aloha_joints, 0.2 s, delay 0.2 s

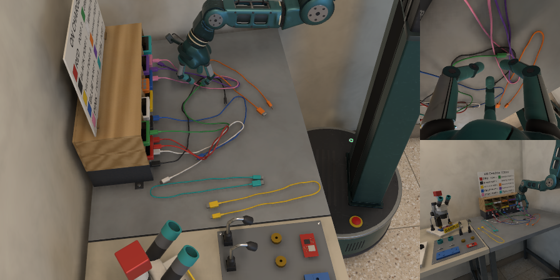R joints -11 9 88 7 -60 156, 485 73 70, 1 -14 -99, -86 -51 6, 32, tips 0 -22 152, 26 15 153, -18 11 153. Torso joints 766. Base. Camera 245 1081 1058, 13 -61 -78, -99 -14 -6
[-0.198, 0.149, 1.535, 0.124, -1.051, 2.727, 0.22, 0.000, -0.022, 0.152, 0.026, 0.015, 0.153, -0.018, 0.011, 0.153, 0.766, 0.000, 0.000, 0.000]

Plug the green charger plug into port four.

[-0.182, 0.113, 1.635, 0.130, -1.122, 2.719, 0.22, 0.000, -0.022, 0.152, 0.026, 0.015, 0.153, -0.018, 0.010, 0.153, 0.766, 0.000, 0.000, 0.000]
